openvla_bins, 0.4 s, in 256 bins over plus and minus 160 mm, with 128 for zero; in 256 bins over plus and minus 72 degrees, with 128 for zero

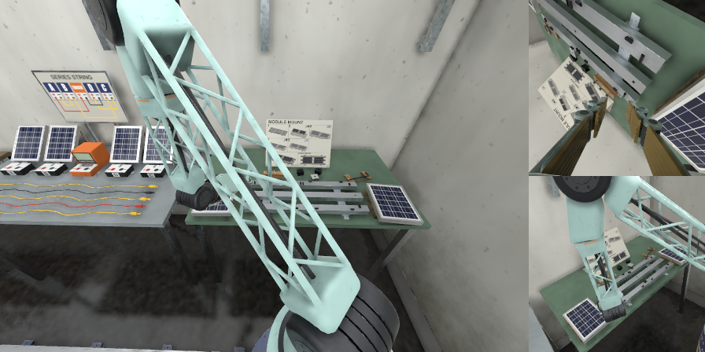R -97 38 944, 39 -8 92, -78 51 37, 42. Base. Camera 1605, 0 -76 -64

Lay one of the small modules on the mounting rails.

81 181 94 124 129 86 62 128 128 128
